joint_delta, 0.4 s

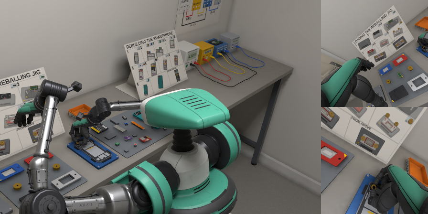R joints 102 27 -85 93 63 -73 73, 595 14 11, -12 19 -97, 99 1 -12, 6, tips 18 31 107, 18 60 108, 6 45 64, -10 42 57, -22 41 52. L joints 144 74 -83 112 94 -98 38, 457 301 281, 0 0 -100, -100 0 0, 96, tips 15 12 123, 21 -106 124, 4 -106 125, -13 -107 122, -28 -104 102. Torso joints 150. Base. Camera -490 939 1055, 51 -70 -50, -75 -65 12

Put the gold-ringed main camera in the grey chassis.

R499501500502499500501501t500499500i500501500m500500500r500500500l501499501 B500500500
